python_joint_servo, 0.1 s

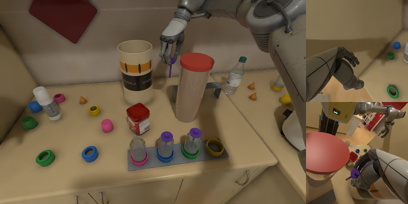R joints 104 40 -121 39 -13 99 61, 701 -167 262, 1 0 -100, -61 79 -1, 35, tips 14 25 134, 26 75 135, 7 77 135, -11 46 62. L joints 135 97 -119 124 -96 104 -65, 432 425 282, 0 0 -100, -26 -97 0, 56, tips 13 -15 134, 25 -86 136, 7 -87 135, -11 -44 71. Torso joints 741. Base. Head -8 42. Camera 139 -10 546, 73 -10 -67, -14 -99 0
right.servo_j([1.817, 0.701, -2.117, 0.680, -0.221, 1.734, 1.073])
right.gripper.move(0.035)
right.move_thumb(0.014, 0.025, 0.134)
right.move_index(0.026, 0.075, 0.135)
right.move_middle(0.007, 0.077, 0.135)
right.move_ring(-0.011, 0.046, 0.062)
left.servo_j([2.358, 1.701, -2.080, 2.161, -1.682, 1.815, -1.134])
left.gripper.move(0.056)
left.move_thumb(0.013, -0.015, 0.134)
left.move_index(0.025, -0.086, 0.136)
left.move_middle(0.007, -0.087, 0.135)
left.move_ring(-0.011, -0.044, 0.071)
torso.move(0.741)
base.move(0.000, 0.000, 0.000)
head.move(-0.137, 0.734)

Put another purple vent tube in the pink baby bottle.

right.servo_j([1.867, 0.683, -2.079, 0.799, -0.264, 1.754, 1.009])
right.gripper.move(0.020)
right.move_thumb(0.013, 0.032, 0.133)
right.move_index(0.025, 0.073, 0.135)
right.move_middle(0.007, 0.073, 0.134)
right.move_ring(-0.011, 0.045, 0.062)
left.move_index(0.026, -0.086, 0.136)
head.move(-0.135, 0.731)
